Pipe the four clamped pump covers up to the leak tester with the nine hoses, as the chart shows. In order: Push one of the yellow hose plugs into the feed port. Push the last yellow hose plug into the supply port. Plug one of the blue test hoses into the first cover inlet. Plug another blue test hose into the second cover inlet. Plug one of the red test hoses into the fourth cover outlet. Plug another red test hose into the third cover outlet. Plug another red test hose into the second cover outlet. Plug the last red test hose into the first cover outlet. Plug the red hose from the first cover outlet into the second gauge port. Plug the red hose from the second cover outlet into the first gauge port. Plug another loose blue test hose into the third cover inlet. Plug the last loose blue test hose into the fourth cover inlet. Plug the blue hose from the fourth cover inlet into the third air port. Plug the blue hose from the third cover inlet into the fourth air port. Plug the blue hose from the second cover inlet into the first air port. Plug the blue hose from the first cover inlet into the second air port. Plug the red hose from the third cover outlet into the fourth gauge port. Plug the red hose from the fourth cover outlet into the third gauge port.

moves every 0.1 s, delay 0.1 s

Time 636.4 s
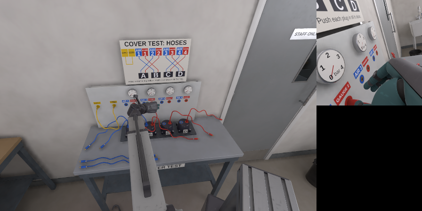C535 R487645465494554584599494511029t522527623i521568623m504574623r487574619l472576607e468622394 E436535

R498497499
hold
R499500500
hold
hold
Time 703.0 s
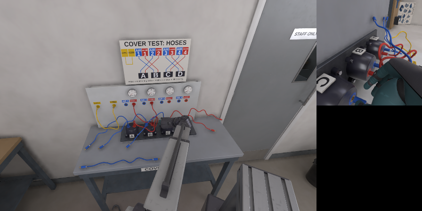C535 R511679450496558581401511488021t522527622i521568623m505558611r489551605l479543590e532640391 E436535

Rm500507505r500509506l500504505
Rm500506505r500507505l500504504
Rm500506505r500506504l499504504
Rm500505504r500506504l499504504
R499497504495500501500r499507504l499504504
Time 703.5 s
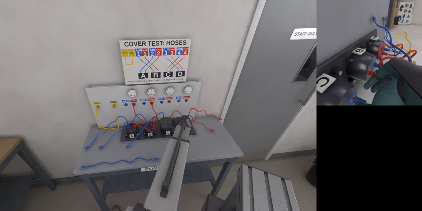C535 R511679450496558581401511488028t522527622i521568623m504572622r488567616l478550598e532640391 E436535

R499495508490499502500r499506503l500505503
R499494512487498502500l500505503
R499494512486499502500l499505503
R499493513485499501500l499505503
R498493512485499501500l499505502
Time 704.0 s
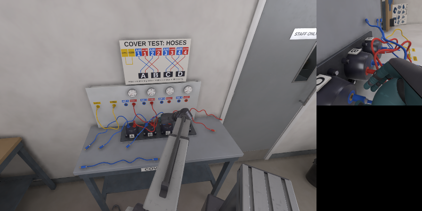C535 R511677454493573568401505485030t522527622i521568623m504574623r487574619l477557604e534635401 E436535

R498495511487500500500l499505502
R498496510488500500500l498505502
R498498508490500500500l497505502
R498499508491501499500l497505502
R497500507491501499500l496506501
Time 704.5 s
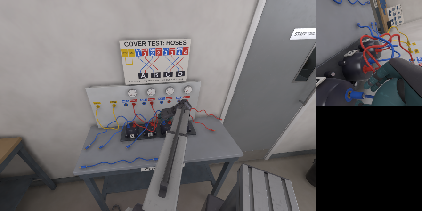C535 R511676458492586550401501483030t522527622i521568623m504574623r487574619l478564606e535629416 E436535

R497500507491501499500l495507501
R497500507492501499500l494509501
R497500507493501499500l494507501
Rl494507500
Rr500499500
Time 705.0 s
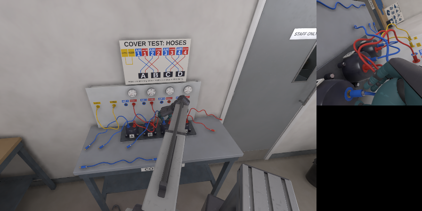C535 R510676461494593537401500485030t522527622i521568623m504574623r487575619l478571608e534627425 E436535

R498500501500500500500
Rl495505500
hold
R498500502
R496500504
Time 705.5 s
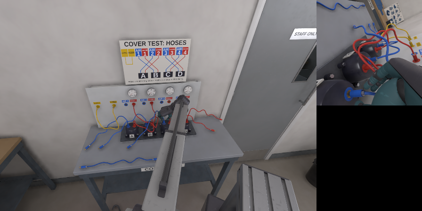C535 R510676461494593537401500485030t522527622i521568623m504574623r488575619l477572608e534627426 E436535

R495500506
R495501505
hold
hold
hold
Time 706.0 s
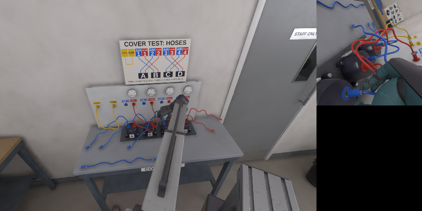C535 R509676462494593537401500485030t522527622i521568623m504574623r488575620l477572608e533627427 E436535

hold
hold
hold
Rt500514500i500487498
Rt500518498i499483496
Ri499484496
